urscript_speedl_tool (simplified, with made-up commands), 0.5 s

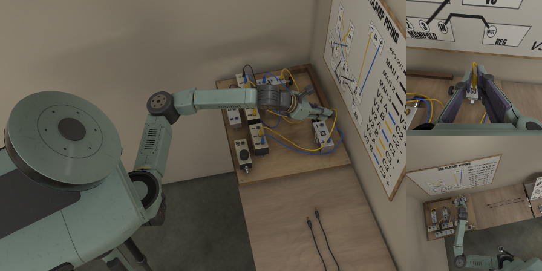R 281 1141 919, 79 59 16, 22 -3 -98, 11. Base. Camera 1326, -10 80 60, 99 12 0

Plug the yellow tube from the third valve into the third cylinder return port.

speedl(in_tool([-0.047, -0.058, 0.089, -0.10, 0.10, 0.06]), a=5)
rq_move(255)
set_base([0.000, 0.000, 0.000])
